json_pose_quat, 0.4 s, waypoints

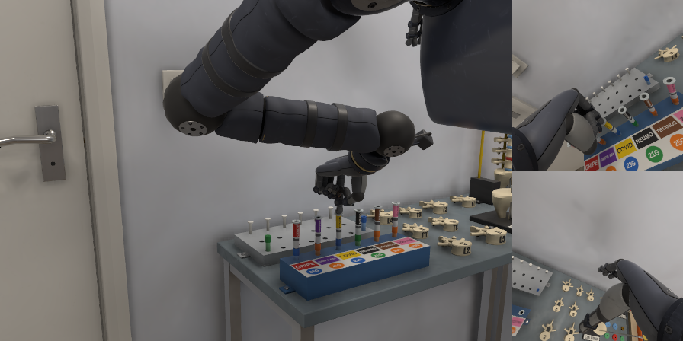R 529 -206 438, 0 0 -100, 100 0 0, 96, tips 15 -12 123, 21 106 124, 4 106 125, -13 107 122, -28 104 102. L 432 53 106, 23 3 -97, -96 -16 -23, 0, tips 21 -44 80, 17 -48 124, 6 -44 74, -10 -40 66, -22 -39 60. Camera -328 466 367, 93 -30 -21, -31 -95 -2
{"right": {"position": [0.529, -0.206, 0.438], "rotation": [0.001, -0.707, -0.707, 0.000], "gripper": 0.096, "thumb": [0.015, -0.012, 0.123], "index": [0.021, 0.106, 0.124], "middle": [0.004, 0.106, 0.125], "ring": [-0.013, 0.107, 0.122], "little": [-0.028, 0.104, 0.102]}, "left": {"position": [0.432, 0.053, 0.106], "rotation": [0.089, -0.759, 0.641, -0.078], "gripper": 0.000, "thumb": [0.021, -0.044, 0.080], "index": [0.017, -0.048, 0.124], "middle": [0.006, -0.044, 0.074], "ring": [-0.010, -0.040, 0.066], "little": [-0.022, -0.039, 0.060]}}

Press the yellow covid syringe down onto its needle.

{"right": {"position": [0.530, -0.205, 0.438]}, "left": {"position": [0.428, 0.055, 0.091], "rotation": [0.085, -0.759, 0.642, -0.072], "thumb": [0.021, -0.044, 0.081], "index": [0.017, -0.050, 0.125], "little": [-0.022, -0.038, 0.060]}}
